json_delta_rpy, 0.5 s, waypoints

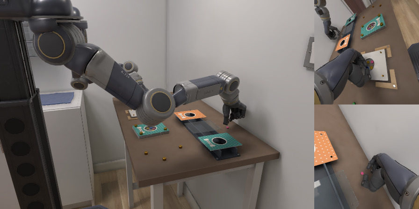R 683 -122 22, 0 0 -100, 83 56 0, 9, tips 17 30 106, 18 64 108, 7 43 74, -10 40 66, -21 39 60. L 369 162 6, 0 0 -100, -43 90 1, 0, tips 17 -35 107, 19 -56 108, 6 -44 68, -10 -41 61, -21 -40 55. Base. Camera 166 -839 416, 25 90 -34, 96 -27 -1

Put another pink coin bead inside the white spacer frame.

{"right": {"position": {"x": 0.8, "y": 0.7, "z": 1.0}, "thumb": {"thumb_x": -0.4, "thumb_y": 0.4, "thumb_z": 0.1}, "index": {"index_x": 0.0, "index_y": -0.9, "index_z": 0.0}, "middle": {"middle_x": 0.0, "middle_y": 0.2, "middle_z": -1.4}, "little": {"little_x": -0.1, "little_y": 0.2, "little_z": -0.7}}, "left": {"position": {"x": 0.0, "y": 0.3, "z": 0.1}, "rotation": {"roll": 0.0, "pitch": 0.0, "yaw": -0.1}, "grip": 0.10, "thumb": {"thumb_x": -0.1, "thumb_y": 4.7, "thumb_z": 0.0}, "index": {"index_x": -0.9, "index_y": -8.6, "index_z": -0.2}, "middle": {"middle_x": 0.0, "middle_y": 1.0, "middle_z": 3.7}, "ring": {"ring_x": 0.0, "ring_y": 1.0, "ring_z": 3.7}, "little": {"little_x": 0.0, "little_y": 0.0, "little_z": 2.0}}, "base": {"forward": -0.4, "left": 0.2, "turn_left": 0.0}}
